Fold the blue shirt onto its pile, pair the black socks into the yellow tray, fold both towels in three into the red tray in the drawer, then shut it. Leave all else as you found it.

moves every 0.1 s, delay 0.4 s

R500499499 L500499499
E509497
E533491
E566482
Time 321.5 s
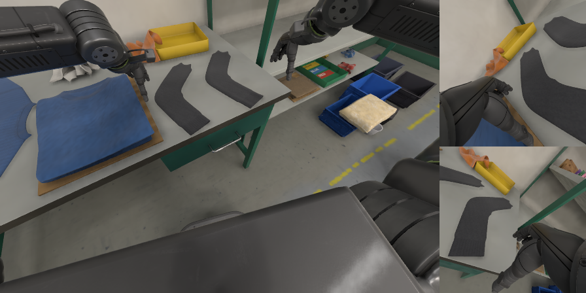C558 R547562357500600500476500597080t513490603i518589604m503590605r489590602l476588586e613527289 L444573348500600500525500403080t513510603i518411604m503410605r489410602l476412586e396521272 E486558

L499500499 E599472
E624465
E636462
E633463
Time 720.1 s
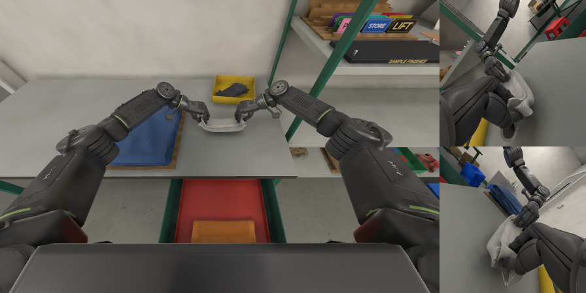C555 R524620371473596508404473497008t512523604i518544606m504543608r490539602l476540592e584571302 L484620370527596509404527502006t512476604i518457606m502458607r489461603l477460592e420576302 E500554

R500497487 L499497487
R501495479 L499495479499500500500
R501494472499501500500e525496488 L500494472
R500494468e527495486 L500493468
R500494466e526494486 L500494466
R500494466 L499494466
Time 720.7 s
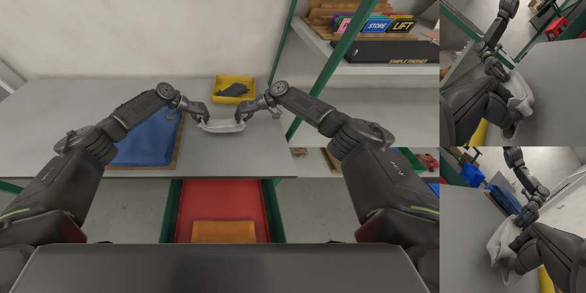C555 R524619369473596508404473497008t512523604i518544606m504543608r490539602l476540592e586571301 L484620368527596509404527502006t512476604i518457606m502458607r489461603l477460592e418576301 E500554

R500494466 L499495466499501499500
R500496466499499500500 L499496466
R500497466 L500497466e481496487
R500498466 L500498466499500500500e482495487
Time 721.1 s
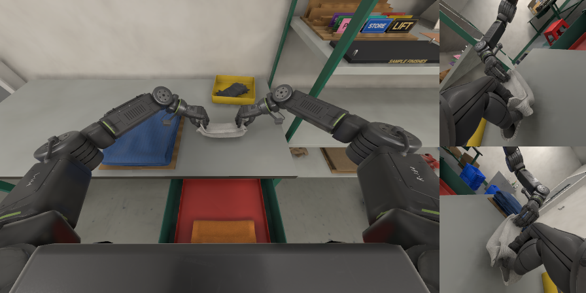C555 R524618362473596508404473498008t512523604i518544606m504543608r490539602l476540592e595570297 L484618360527596508404527502006t512476604i518457606m502458607r489461603l477460592e409577296 E500554

R500498466499500501500 L500498466
R500498466 L500499466
R501499466 L500499466
R501499466 L500498466
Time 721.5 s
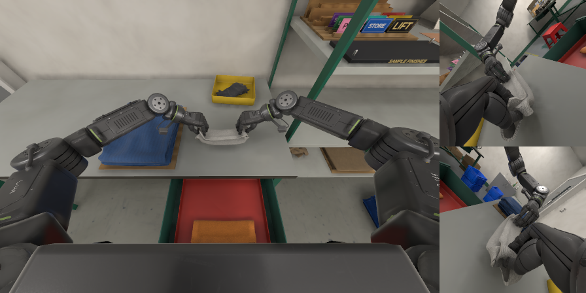C555 R524616351473596508404473498008t512523604i518544606m504543608r490539602l476540592e603568291 L484616349528596508404528502006t512476604i518457606m502458607r489461603l477460592e402576291 E500554

R500499465e514493486 L500498466
R500499466 L500499466
R500499466 L500499466
R500499466 L500499466
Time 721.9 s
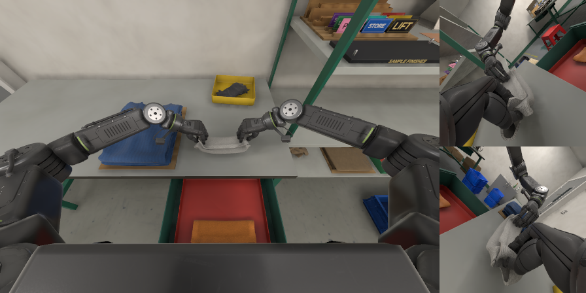C555 R524616338473596507404473498008t512523604i518544606m504543608r490539602l476540592e609567286 L484616337528596507404528502006t512476604i518457606m502458607r489461603l477460592e396575286 E500554

R500499466 L500499466
R500499466 L500499466
R500500466 L500500466e490494488
R500501466 L499502466
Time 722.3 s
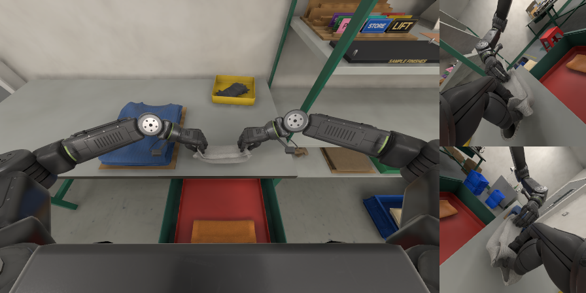C555 R524616327472596507404472498008t512523604i518544606m504543608r490539602l476540592e614565281 L484616326528596507404528501006t512476604i518457606m502458607r489461603l477460592e391574281 E500554

R500503465 L500503465
R500505464 L500506464
R501508464 L500508464
R500509466 L500510466
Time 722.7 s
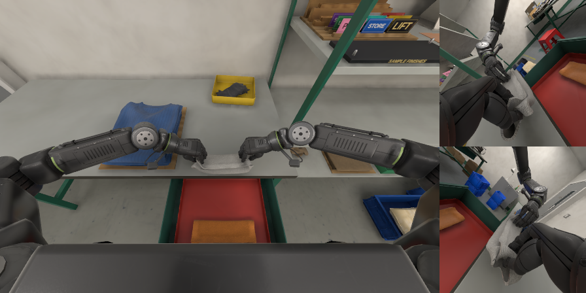C555 R524616316472596507404472498008t512523604i518544606m504543608r490539602l476540592e618564275 L484616315528596507404528501006t512476604i518457606m502458607r489461603l477460592e387573276 E500554

R500511469 L500511469
R500514474e503500493 L500513474
R500517479e501502496 L500517479
R500523484 L500523483
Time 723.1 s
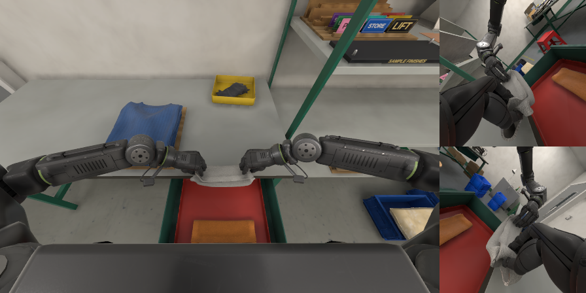C555 R524617305472596507404472498008t512523604i518544606m504543608r490539602l476540592e621564270 L484617303528596507404528501006t512476604i518457606m502458607r489461603l477460592e383572271 E500554

R500528486 L500528486
R500532489 L500532489
R500533492 L500533492
R500533495 L500533495
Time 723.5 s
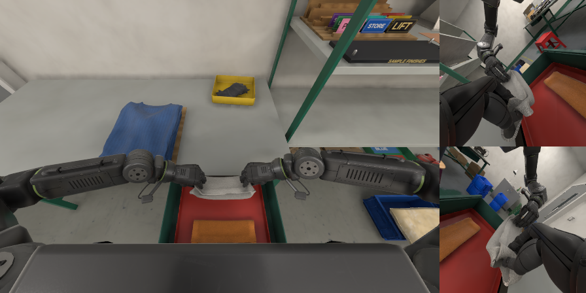C555 R524622296472596507404472498008t512523604i518544606m504543608r490539602l476540592e623564267 L484622294528596507404528502006t512476604i518457606m502458607r489461603l477460592e382573267 E500554

R500533498 L499533498
R500532499 L499533500
R501532500 L500532500
R501532500 L500532501
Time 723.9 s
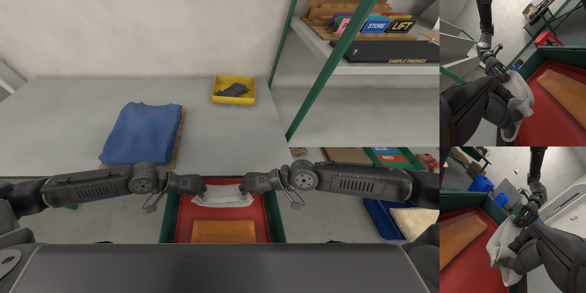C555 R524631292472596507404472498008t512523604i518544606m504543608r490539602l476540592e622568267 L484631291528596507404528502006t512476604i518457606m502458607r489461603l477460592e383577266 E500554

R501533500 L500532500
R500532500 L499532500e509510506
R500531500 L499531500
R500526500 L499527500
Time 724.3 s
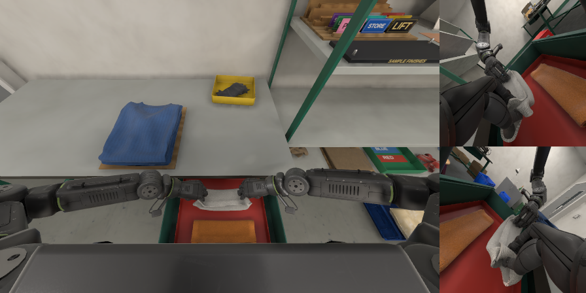C555 R524643292472596506404472498008t512523604i518544606m504543608r490539602l476540592e619573268 L484643290528596507404528502005t512476604i518457606m502458607r489461603l477460592e385582266 E500554

R500520500 L500521500
R500512500
L500505499
hold
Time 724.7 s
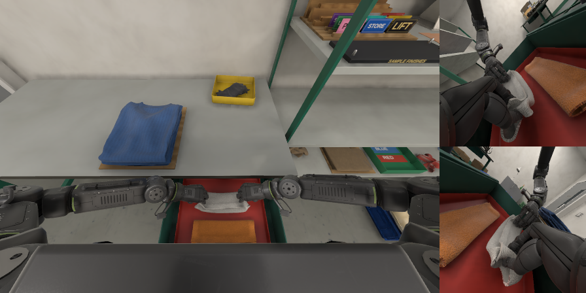C555 R524654292472596506404472498008t512523604i518544606m504543608r490539602l476540592e616580269 L484655290528596507404528502005t512476604i518457606m502458607r489461603l477460592e388586267 E500554

hold
hold
R501499499500500499500t504532486i497480490m500489493r500499499l499502501 L499500499500500501500t504471488i497518491m502510494r500498500l499497501
R502499499500500497500t502514496i499499499m499505498r499509501l497512502e499493508 L498500500500500503500t502488497i499500499m501492500r499488501l496487503
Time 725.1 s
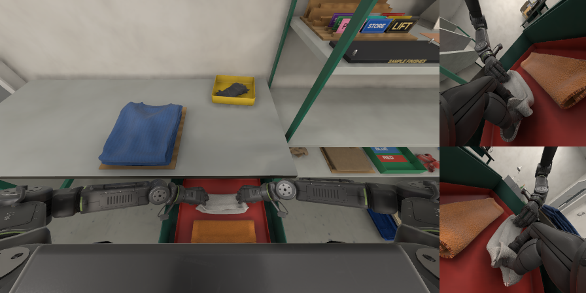C555 R524660292472596506404472498008t512523604i518544606m504543608r490539602l476540592e615583268 L484660291528596507404528502005t512476604i518457606m502458607r489461603l477460592e389588268 E500554

R503499500t500491500i500521501m499523499r499528501l499527501e499491510 L497499500500500504500t500510501i500478501m500475501r499471501l497473502
R503499500500500496500t500482500i500525499m499530499r500528500l502527500e499491510 L496499500500500504500t500519501i500473500m500472499r500472500l501471499
R503499499500500496500t500478500i499522498m500524497r500526498l502521498e499493508 L496499499500500503500t500523500i499476498m501476497r501481499l503478497
R503499499500500496500t500485500i499515497m500512498r501512498l501511498e499494506 L497499499500500503500t500515500i499485498m501488497r501492498
R503499499500501497500t500495500i499506499m500503499r501506499l501506498 L497499499500500503500t500505500i499494499r501494499l501493498
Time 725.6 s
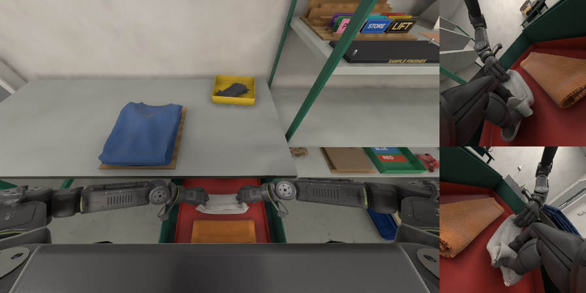C555 R524660292473596506404473498008t513523604i519545606m504544608r489539603l476542593e615582269 L484660291527596507404527502006t512476604i518457606m502458607r489460603l476459592e389588268 E500554

R503499500500501497500 L497499499500499504500m500499500r500496499l500496499
R503500500500500496500i500499500m500499500 L497499499500499504500t500498500l500496499
R503500500501500496500t500501500i500499500 L497499499500500504500i500501500
R502499499500500496500 L497499499500500504500
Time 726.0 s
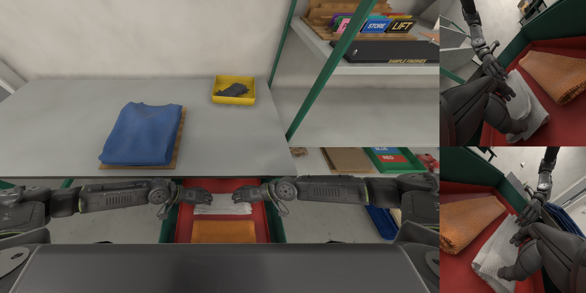C555 R525660292478597506403478498055t513505604i518572605m503574605r489572602l476571593e615580272 L482660291523597507403523502054t513495605i518428605m503428605r489431603l477430593e389587268 E500554

R502499499500500496500 L497499499
R502499499500500496500 L497499499500500503500
R503499499 L497500500500500503500
R503499499500501497500 L497500500500500504500
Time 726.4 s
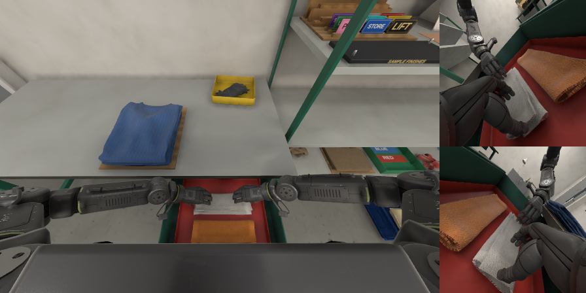C555 R526660292481598506402481499056t512505605i517573605m503574605r490573602l477573592e615579273 L481660291519598507402519501056t512495605i517426605m503426605r489427602l477426592e389588267 E500554

R503499499500501496500 L497500499501500504500
R503500499500500496500 L497499499501499504500
R503499499500500496500 L497499499500499504500
R503499499500500497500 L497499499500500504500
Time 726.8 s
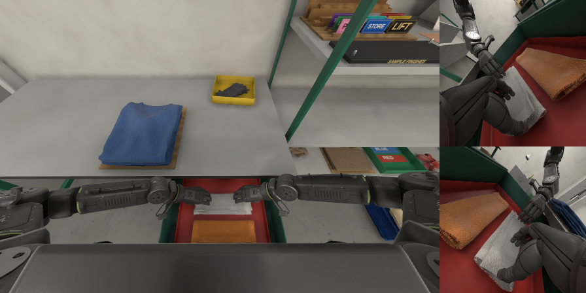C555 R527660292486599507401486499055t512505604i517573605m503573605r490573602l477573592e615579272 L480660291515599507401515501055t512494605i517427605m503426605r489427602l477425592e389587267 E500554

R503499500501500497500 L497499499500500503500
hold
L499500499500500501500
R500500499500500499500
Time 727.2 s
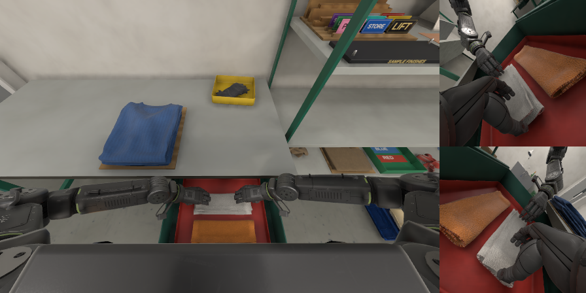C555 R529660292490599506400490499055t512505604i517573605m503573605r490573602l477573592e615579271 L479660291510599507401510500055t512494605i517427605m503426605r489427602l477425592e388588267 E500554

hold
L500499500
hold
R501497499 L499497499
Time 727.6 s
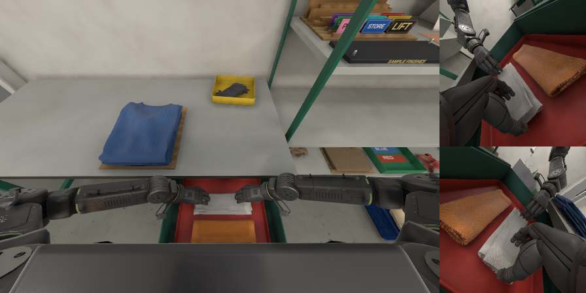C555 R530660292493599507400493499055t512505604i517573605m503573605r490573602l477573592e616579271 L478660291508599507400508500055t512494605i517427605m503426605r489427602l477425592e388588267 E500554

R502493499 L498494499
R504488499 L497488499
R505482499500500501500 L496482499
R505477499 L495477499500500499500
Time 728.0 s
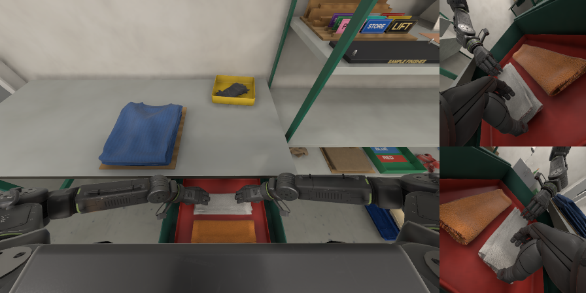C555 R530660292493600507400493499055t512505604i517573605m503573605r490573602l477573592e615579271 L478660291507599507400507501055t512494605i517427605m503426605r489427602l477425592e388588267 E500554

R504475498500500502500 L495475498
R503474497500500502500 L495474498500500498500
R503474496500500502500 L496474498500500498500
R503475497500501503500 L495475498500500497500
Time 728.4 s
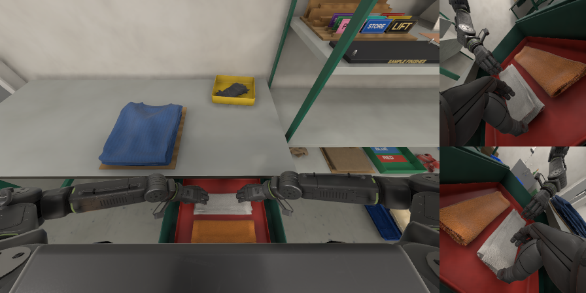C555 R531656292493600507400493499055t512505604i517573605m503573605r490573602l477573592e617577270 L477656291507599507400507500055t512494605i517427605m503426605r489427602l477425592e387586266 E500554

R504476497499504504500 L494475499500500497500
R504477498499506506500 L493476499500500497500
R505478498498509506500 L491476499500500497500
R506480499498510507500 L490477499500501496500
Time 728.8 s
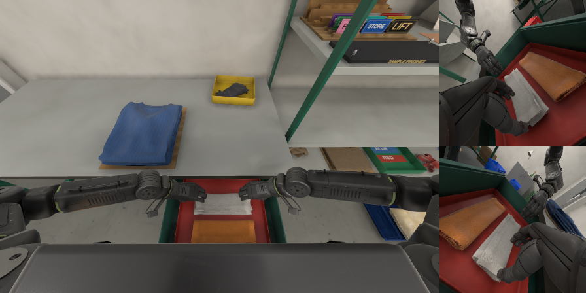C555 R532647292491599507400491499055t512505604i517573605m503573605r490573602l477573592e620572267 L476647290509599507400509501055t512494605i517427605m503426605r489427602l477425592e384581265 E500554

R507480498498510507500 L488477500500501496500
R507481498498510508500 L487477500500500496500
R507482498498510507500 L485478500500500497500
R507485499498509507500 L485480500500500497500
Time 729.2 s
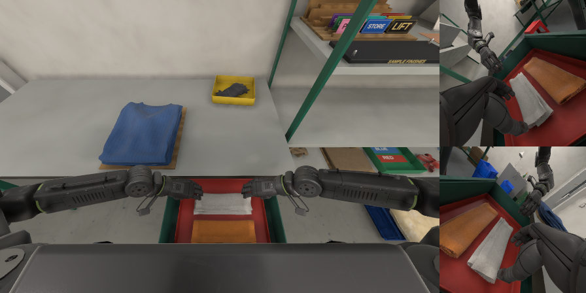C555 R533639291485599507401485507055t512505604i517573605m503573605r490573602l477573592e623568262 L473639290513599507401513501055t512494605i517427605m503426605r489427602l477425592e380575262 E500554

R506487499499508506500 L487484500
R505491500 L491489500500500498500
R502495499500503502500 L495494500
hold
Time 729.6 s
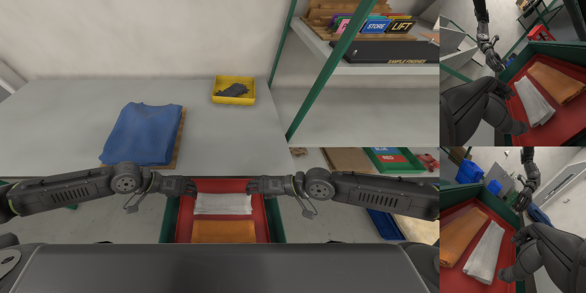C555 R536633291477597506405477519055t512505604i517573605m503573605r490573602l477573592e627564256 L469631290517598507401517501055t512494605i517427605m503426605r489427602l477425592e377569258 E500554

hold
hold
hold
B497502500
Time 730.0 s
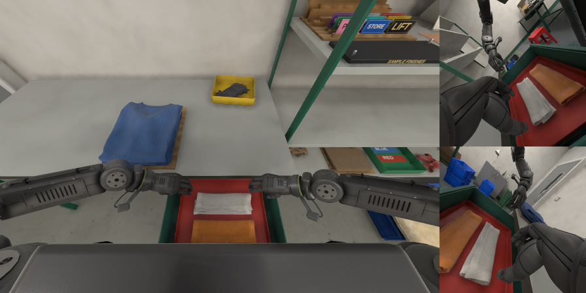C555 R537630291474596507407473524055t512505604i517573605m503573605r490573602l477573592e628561251 L466628291519598507402519501055t512494605i517427605m503426605r489427602l477425592e375565254 E500554

B490509500
B479519500
B468528500
B460534501
B456538501
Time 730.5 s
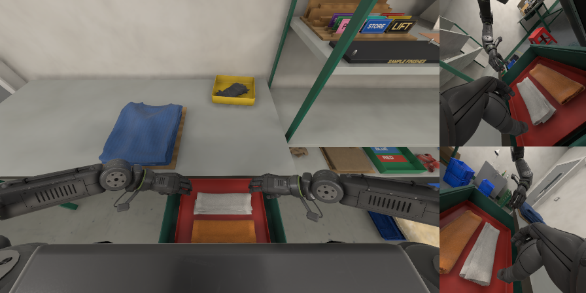C555 R537630291473596507407472525055t512505604i517573605m503573605r490573602l477573592e628561251 L466628291519598507402519501055t512494605i517427605m503426605r489427602l477425592e375565254 E500554

R500500500 B455540500
B458538500
B463533501
B470526501
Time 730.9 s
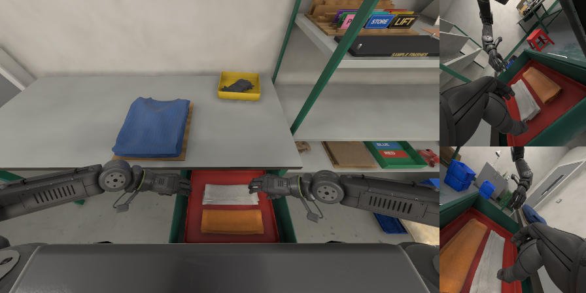C555 R537630290473596507407472525055t512505604i517573605m503573605r490573602l477573592e628561250 L465628290519598507402519501055t512494605i517427605m503426605r489427602l477425592e374564253 E500554

B480517500
B491507500
hold
hold
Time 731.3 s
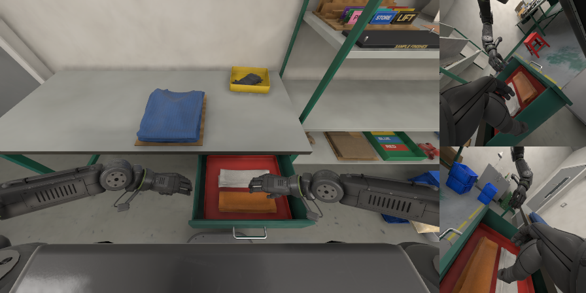C554 R537630291474596507407473525055t512505604i517573605m503573605r490573602l477573592e629561252 L466628291519598507402519501055t512494605i517427605m503426605r489427602l477425592e376565255 E500554

hold
hold
hold
hold
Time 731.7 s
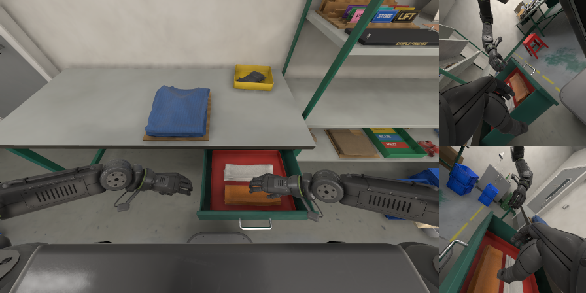C554 R538630291474596508407473525055t512505604i517573605m503573605r490573602l477573592e629561252 L466628291519598507402519501055t512494605i517427605m503426605r489427602l477425592e376565256 E500555

hold
R500500498501502501500
R500500495502505502500
R499500491503509504500
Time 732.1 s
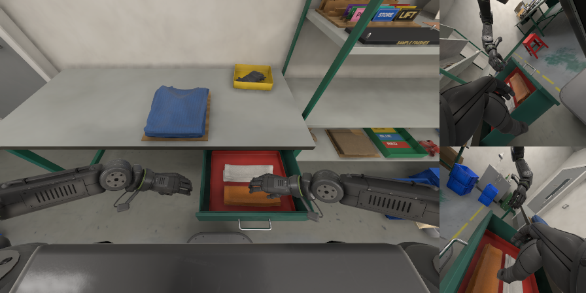C555 R537630291474596507407473525055t512505604i517573605m503573605r490573602l477573592e628561251 L466628291519598507402519501055t512494605i517427605m503426605r489427602l477425592e375565254 E500554

R499501489504511506500
R498500489504511506500
R498501489503509506500
R499501489503509505500
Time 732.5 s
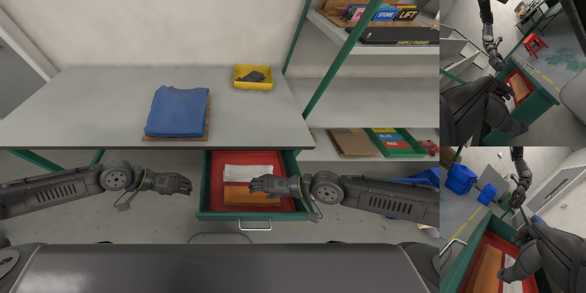C555 R537630290473596509408472527055t512505604i517573605m503573605r490573602l477573592e628561250 L466628291519598507402519501055t512494605i517427605m503426605r489427602l477425592e375565254 E500554

R499501489503508505500
R499502489503509505500
R499502489503509505500e499509480
R499502488503511506500e497511477
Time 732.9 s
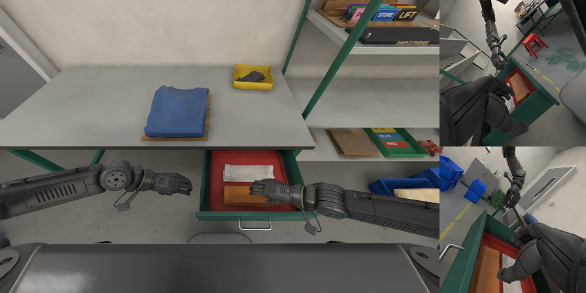C555 R537631288469594516414465536055t512505604i517573605m503573605r490573602l477573592e629562245 L466628291519598507402519501055t512494605i517427605m503426605r489427602l477425592e375565254 E500554

R499502487504512507500
R499503485505513507500
R500503483505513507500e491516459
R500504482505514507500e492513461
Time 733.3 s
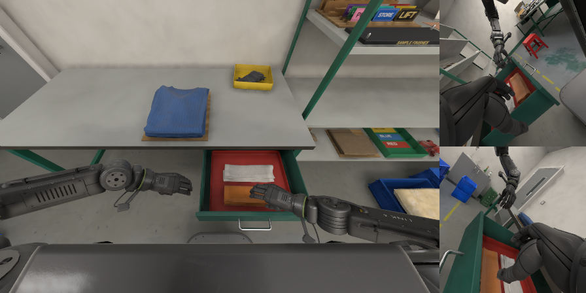C555 R536631285465591521419459542055t512505604i517573605m503573605r490573602l477573592e629565238 L466628291519598507402519501055t512494605i517427605m503426605r489427602l477425592e375565254 E500554

R500504483504514507500e492510469
R500505483505514507500e493509477
R500505483505513507500e494508483
R500505481506513506500e491510481
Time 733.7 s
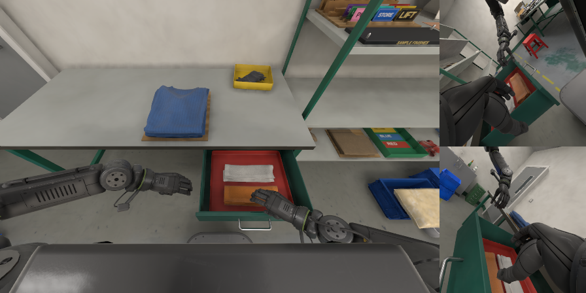C555 R535632281462587532430451552055t512505604i517573605m503573605r490573602l477573592e627570227 L466628291519598507402519501055t512494605i517427605m503426605r489427602l477425592e375565254 E500554

R499505480507513505500e491511482
R499506478507513505500e490513482
R499508477507513504500e488514480
R499510477507513504500
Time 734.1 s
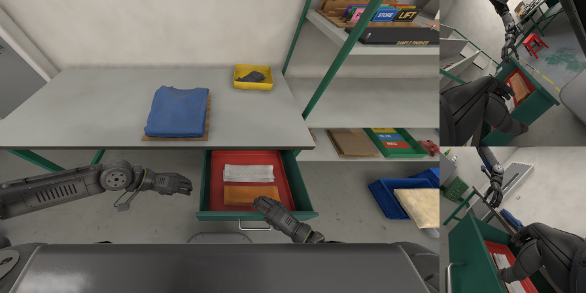C555 R536633276461582541442443559055t512505604i517573605m503573605r490573602l477573592e625573218 L466628291519598507402519501055t512494605i517427605m503426605r489427602l477425592e375565255 E500554

R499510477507513504500
R499512479507513505500
R499513480507513505500
R499515483508512504500
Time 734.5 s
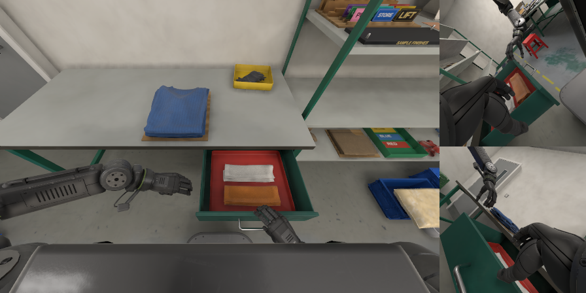C555 R536635269464576555457434562055t512505604i517573605m503573605r490573602l477573592e622577212 L466628291519598507402519501055t512494605i517427605m503426605r489427602l477425592e375565255 E500554

R498517485508512504500
R497522488510511504500
R494527490510511504500
R493531492511510503500
